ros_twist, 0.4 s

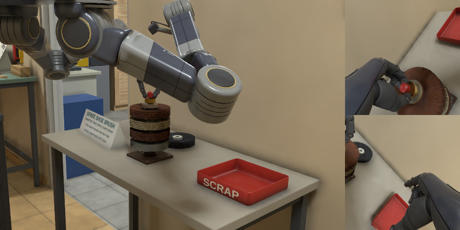R 448 -166 284, 0 0 -100, 96 26 0, 72, tips 15 -12 123, 15 106 124, 6 44 74, -10 40 66, -21 39 60. L 468 79 228, 0 0 -100, -92 40 0, 16, tips 15 -31 125, 24 -64 125, 6 -60 126, -10 -40 66, -22 -39 59. Base. Camera -326 -976 473, 63 74 -23, 76 -64 2

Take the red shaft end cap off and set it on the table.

right_twist: {linear: {x: -0.001, y: 0.000, z: 0.000}, angular: {x: 0.00, y: 0.00, z: 0.00}}
right_gripper: {position: 0.072}
right_thumb: {thumb_x: 0.000, thumb_y: 0.000, thumb_z: 0.000}
right_index: {index_x: 0.000, index_y: 0.000, index_z: 0.000}
right_middle: {middle_x: 0.000, middle_y: 0.000, middle_z: 0.000}
right_ring: {ring_x: 0.000, ring_y: 0.000, ring_z: 0.000}
right_little: {little_x: 0.000, little_y: 0.000, little_z: 0.000}
left_twist: {linear: {x: 0.000, y: 0.000, z: 0.000}, angular: {x: 0.00, y: 0.00, z: 0.00}}
left_gripper: {position: 0.000}
left_thumb: {thumb_x: 0.002, thumb_y: -0.027, thumb_z: -0.008}
left_index: {index_x: -0.001, index_y: 0.009, index_z: -0.003}
left_middle: {middle_x: 0.000, middle_y: 0.013, middle_z: -0.006}
left_ring: {ring_x: 0.000, ring_y: 0.000, ring_z: -0.004}
left_little: {little_x: 0.001, little_y: -0.001, little_z: -0.002}
cmd_vel: {linear: {x: 0.000, y: 0.000}, angular: {z: 0.000}}
